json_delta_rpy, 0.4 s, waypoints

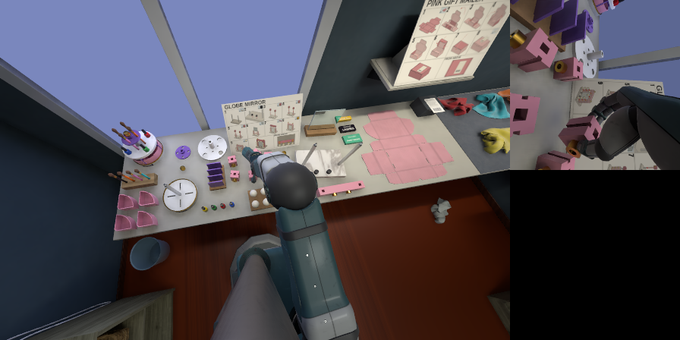R 21 655 110, 42 37 -83, -66 75 0, 36, tips 16 20 124, 23 71 125, 7 71 126. Base. Head 80 67. Camera -50 231 913, 7 38 -92, 99 -17 0

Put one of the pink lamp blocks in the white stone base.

{"arm": {"position": {"x": 127.5, "y": 3.0, "z": 104.8}, "rotation": {"roll": -1.8, "pitch": 2.2, "yaw": -13.5}, "grip": 0.21, "thumb": {"thumb_x": 0.7, "thumb_y": 11.2, "thumb_z": -1.8}, "index": {"index_x": -0.4, "index_y": -5.5, "index_z": -1.1}, "middle": {"middle_x": -0.3, "middle_y": -5.3, "middle_z": -2.0}}, "head": {"pan": -0.1, "tilt": 0.0}}
